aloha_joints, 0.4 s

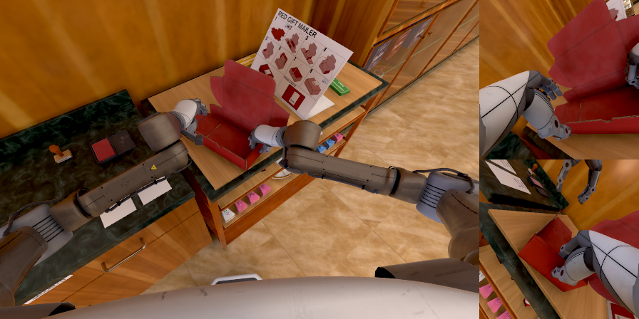R joints 29 45 -60 109 23 -40 20, 598 -124 62, 24 3 -97, 61 78 17, 3, tips 17 41 134, 26 60 136, 7 60 135, -11 60 131. L joints 30 33 -52 113 0 -62 56, 644 78 167, 33 -11 -94, -90 28 -35, 69, tips 12 -8 134, 25 -93 135, 7 -94 135, -11 -94 131. Torso joints 914. Base. Head -6 56. Camera 126 -8 712, 55 -5 -83, -10 -100 0
[0.526, 0.583, -0.906, 1.968, 0.001, -1.090, 0.978, 0.67, 0.012, -0.008, 0.134, 0.025, -0.093, 0.135, 0.007, -0.094, 0.135, -0.011, -0.094, 0.131, 0.511, 0.790, -1.042, 1.904, 0.402, -0.700, 0.353, 0.03, 0.017, 0.041, 0.134, 0.026, 0.060, 0.136, 0.007, 0.060, 0.135, -0.011, 0.060, 0.131, 0.914, 0.000, 0.000, 0.000, -0.097, 0.979]

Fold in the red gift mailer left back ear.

[0.531, 0.582, -0.905, 1.957, 0.007, -1.084, 0.976, 0.67, 0.011, -0.008, 0.134, 0.025, -0.093, 0.135, 0.007, -0.094, 0.135, -0.011, -0.095, 0.131, 0.500, 0.767, -1.048, 1.855, 0.392, -0.667, 0.339, 0.00, 0.023, 0.085, 0.109, 0.020, 0.033, 0.122, 0.006, 0.049, 0.130, -0.011, 0.054, 0.129, 0.914, 0.000, 0.000, 0.000, -0.097, 0.979]
